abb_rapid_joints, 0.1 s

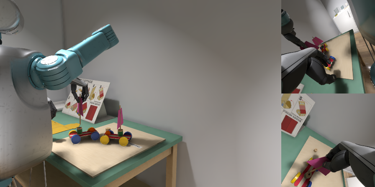R joints 128 19 -114 125 85 -95 147, 426 -125 221, 0 -1 -100, 68 -73 1, 0, tips 16 39 124, 21 52 125, 4 53 125. L joints 57 38 -62 134 65 -68 5, 335 21 143, -3 -11 -99, -19 98 -10, 39, tips 14 -20 124, 21 -73 125, 4 -73 125. Torso joints 260. Base. Camera -543 -697 462, 95 24 -18, 25 -97 0
T_ROB_R: MoveAbsJ [128.4,19.0,-114.0,124.7,85.1,-95.3,147.1], vmax, fine, tool0;
T_ROB_R: g_MoveTo 0.0;
T_ROB_R: Set_thumb [15.6,39.2,123.9];
T_ROB_R: Set_index [21.5,51.5,125.2];
T_ROB_R: Set_middle [4.1,53.0,125.2];
T_ROB_L: MoveAbsJ [57.4,38.0,-61.9,133.7,64.7,-67.9,4.7], vmax, fine, tool0;
T_ROB_L: g_MoveTo 38.5;
T_ROB_L: Set_thumb [14.4,-19.9,123.9];
T_ROB_L: Set_index [21.2,-73.4,125.1];
T_ROB_L: Set_middle [4.4,-73.5,125.2];
Set_torso [260.0];
Set_base [0.0,0.0,0.0];

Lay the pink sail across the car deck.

T_ROB_R: MoveAbsJ [127.9,17.1,-113.4,125.2,86.7,-96.1,150.8], vmax, fine, tool0;
T_ROB_R: Set_thumb [16.3,49.6,120.3];
T_ROB_R: Set_index [20.8,46.3,123.1];
T_ROB_R: Set_middle [4.1,48.9,123.1];
T_ROB_L: MoveAbsJ [57.3,38.1,-61.9,133.6,64.7,-67.8,4.5], vmax, fine, tool0;
T_ROB_L: g_MoveTo 38.7;
T_ROB_L: Set_thumb [14.6,-19.2,123.9];
T_ROB_L: Set_index [21.1,-73.0,125.0];
T_ROB_L: Set_middle [4.4,-73.4,125.3];
Set_base [0.0,0.1,0.0];
